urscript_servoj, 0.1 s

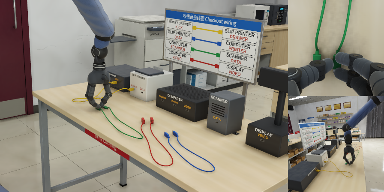R joints 66 80 -104 109 -55 -14 -50, 478 -596 826, -1 1 -100, -96 28 1, 1, tips 0 -16 176, 15 8 174, -15 8 175. Torso joints 890. Base. Camera -626 -1895 1426, 70 64 -31, 68 -73 4
servoj([1.1477, 1.4031, -1.8169, 1.8941, -0.9559, -0.2526, -0.8663])
rq_move(253)
set_thumb([0.000, -0.016, 0.176])
set_index([0.015, 0.008, 0.174])
set_middle([-0.015, 0.008, 0.175])
set_torso([0.890])
set_base([0.000, 0.000, 0.0000])

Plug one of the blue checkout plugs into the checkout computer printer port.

servoj([1.1430, 1.4016, -1.8204, 1.8923, -0.9512, -0.2530, -0.8669])
rq_move(224)
set_thumb([0.000, -0.020, 0.177])
set_index([0.015, 0.022, 0.179])
set_middle([-0.015, 0.022, 0.179])
set_base([0.000, 0.000, -0.0002])
